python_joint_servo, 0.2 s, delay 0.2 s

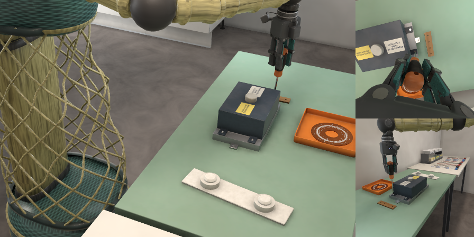R joints 81 14 91 76 -98 -86 91, 837 92 1010, 0 0 -100, 48 88 1, 30. Torso joints 805. Camera 1088 -1362 1701, -32 78 -54, 92 40 3
arm.servo_j([1.416, 0.247, 1.587, 1.321, -1.712, -1.507, 1.580])
arm.gripper.move(0.030)
torso.move(0.805)

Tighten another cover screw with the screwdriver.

arm.servo_j([1.391, 0.253, 1.621, 1.332, -1.741, -1.532, 2.413])
arm.gripper.move(0.021)
